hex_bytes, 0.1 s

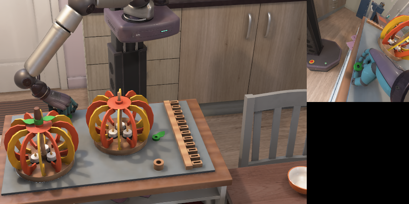R -351 1070 1514, 0 98 21, 100 -1 3, 24, tips 17 20 107, 17 73 108, 6 44 74, -10 40 66, -21 39 59. Base. Camera 1076, 1 56 83, 100 -1 0

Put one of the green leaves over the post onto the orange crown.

800800800800800800D048018168008007E0800800800800800800800800800800800800800
